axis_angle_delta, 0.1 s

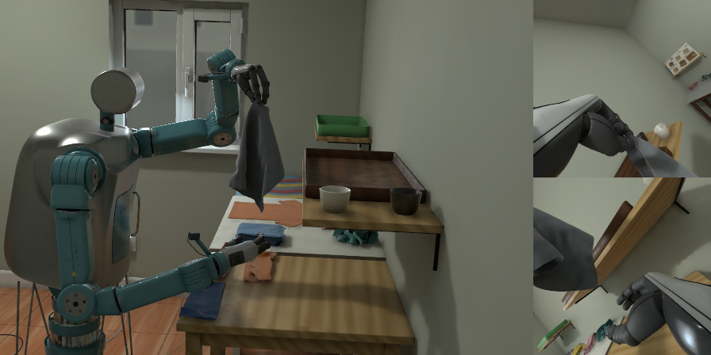R 512 -95 190, 11 99 7, 98 -12 16, 38, tips 15 20 124, 21 73 125, 4 74 125. L 527 -69 558, 41 -50 -77, -48 59 -64, 0, tips 15 -35 126, 22 -47 125, 5 -46 124. Base. Camera 614 -1772 710, -4 98 -21, 100 4 4

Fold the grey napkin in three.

right position: 0.3 0.2 0.4; rotation: 0.93 0.22 0.30 3.3; gripper: 3.8; thumb: 0.0 0.1 0.0; index: 0.0 -0.1 0.0; middle: 0.0 -0.1 0.0
left position: -0.2 0.7 0.0; rotation: 0.00 0.00 -1.00 5.5; thumb: 0.3 -2.7 -1.0; index: -0.3 1.5 -0.6; middle: 0.0 0.5 -0.3
